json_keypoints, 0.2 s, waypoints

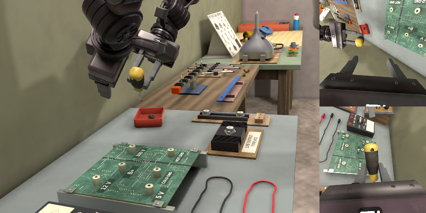R 528 -153 208, 50 53 -68, 87 -28 41, 32. L 567 -3 261, 12 -81 -57, 43 56 -71, 80. Base. Camera 497 673 397, -2 -95 -30, -100 4 -8
{"right": {"points": [468.2, -216.7, 290.3, 505.4, -145.3, 197.6, 550.3, -159.9, 218.8]}, "left": {"points": [553.3, 95.0, 329.2, 588.7, 25.3, 225.3, 545.9, -30.6, 296.5]}, "base": [0.0, 0.0, 0.000]}

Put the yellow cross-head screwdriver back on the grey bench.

{"right": {"points": [464.8, -216.9, 291.8, 516.1, -150.0, 205.8, 533.4, -155.6, 214.1]}, "left": {"points": [550.1, 94.4, 331.3, 585.9, 25.0, 227.4, 542.9, -31.1, 298.2]}, "base": [11.1, 5.3, 0.027]}
